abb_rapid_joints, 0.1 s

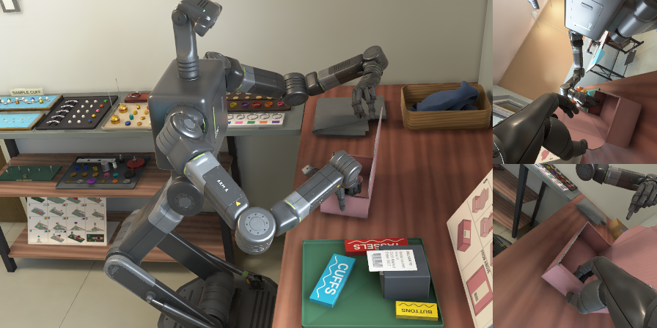R joints 54 38 -54 98 83 -73 -40, 451 -99 44, 1 -1 -100, 7 100 -1, 7, tips 16 35 124, 23 58 124, 7 56 124, -10 43 56, -22 42 51. L joints 58 30 -20 66 111 -104 -97, 524 187 193, 18 -60 -78, 51 73 -45, 50, tips 15 -14 124, 24 -80 126, 7 -80 125, -10 -40 66, -21 -39 60. Torso joints 271. Base. Camera 488 -1522 1083, -18 83 -52, 98 15 -10
T_ROB_R: MoveAbsJ [54.1,37.7,-54.3,98.1,83.3,-73.1,-39.7], vmax, fine, tool0;
T_ROB_R: g_MoveTo 6.6;
T_ROB_R: Set_thumb [15.9,35.5,124.4];
T_ROB_R: Set_index [23.4,57.9,124.4];
T_ROB_R: Set_middle [6.6,56.3,124.2];
T_ROB_R: Set_ring [-9.8,43.2,55.7];
T_ROB_R: Set_little [-22.4,41.7,50.7];
T_ROB_L: MoveAbsJ [57.8,30.4,-20.0,66.1,110.6,-103.6,-97.4], vmax, fine, tool0;
T_ROB_L: g_MoveTo 50.4;
T_ROB_L: Set_thumb [15.0,-14.3,124.3];
T_ROB_L: Set_index [23.7,-79.8,125.7];
T_ROB_L: Set_middle [6.6,-79.6,125.4];
T_ROB_L: Set_ring [-9.7,-40.4,66.1];
T_ROB_L: Set_little [-21.4,-38.7,59.9];
Set_torso [270.7];
Set_base [0.0,0.0,0.0];

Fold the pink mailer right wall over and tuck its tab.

T_ROB_R: MoveAbsJ [54.3,37.9,-53.8,98.8,83.4,-73.2,-38.1], vmax, fine, tool0;
T_ROB_R: g_MoveTo 8.5;
T_ROB_R: Set_thumb [16.0,35.1,124.3];
T_ROB_R: Set_index [23.4,59.3,124.2];
T_ROB_R: Set_middle [6.5,56.8,124.0];
T_ROB_R: Set_ring [-9.9,43.2,55.8];
T_ROB_R: Set_little [-22.0,41.7,50.7];
T_ROB_L: g_MoveTo 50.5;
T_ROB_L: Set_thumb [15.3,-14.9,124.5];
T_ROB_L: Set_index [23.9,-79.9,125.7];
T_ROB_L: Set_middle [6.6,-79.7,125.4];
T_ROB_L: Set_ring [-9.7,-40.3,66.0];
T_ROB_L: Set_little [-21.2,-38.7,60.0];
Set_base [-0.2,-0.1,0.0];
